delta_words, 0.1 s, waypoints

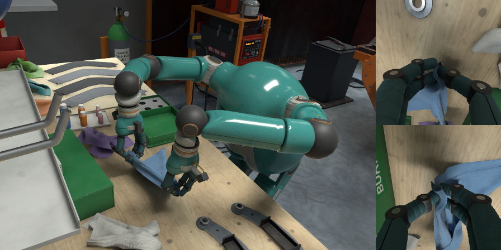R -129 581 773, 4 100 -6, 69 2 72, 0, tips 0 -6 144, 12 7 146, -12 7 146. L 13 576 631, -9 99 12, -79 0 -62, 0, tips 0 5 143, 12 -9 146, -12 -9 145. Base. Camera 654, 4 51 86, 100 -7 0

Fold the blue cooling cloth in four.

R right 9 up 45 away 17 tipnear 1 cw 2 tipright 1t500508496i500493497m500493497 L left 1 up 47 away 1 tipaway 0 open 1t500492496i500506497m500506498 B500500500
